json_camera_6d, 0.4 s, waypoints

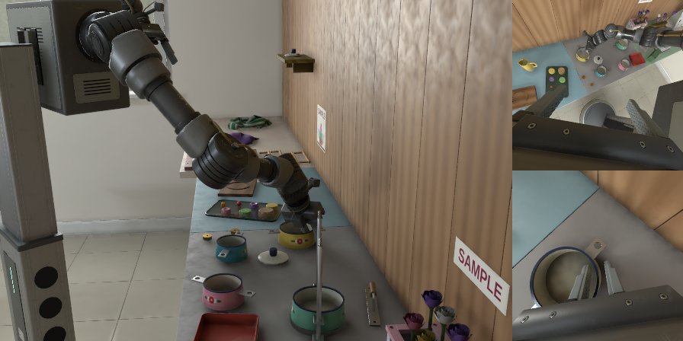R 166 185 1550, 36 71 60, 85 3 -53, 26. L -290 -334 1590, 49 86 -16, -56 16 -81, 110. Base. Camera 659, -2 -96 -28
{"right": {"position": [0.166, 0.185, 1.550], "rotation": [0.396, -0.701, 0.593, 0.846, 0.028, -0.532], "gripper": 0.026}, "left": {"position": [-0.290, -0.334, 1.590], "rotation": [0.669, -0.488, -0.561, -0.560, 0.165, -0.812], "gripper": 0.110}, "base": [0.000, 0.000, 0.000]}

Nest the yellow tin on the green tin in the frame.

{"right": {"position": [0.166, 0.189, 1.551], "rotation": [0.389, -0.702, 0.597, 0.851, 0.025, -0.525], "gripper": 0.000}, "left": {"position": [-0.290, -0.334, 1.590], "rotation": [0.669, -0.488, -0.561, -0.561, 0.165, -0.811], "gripper": 0.110}, "base": [0.000, 0.000, 0.000]}
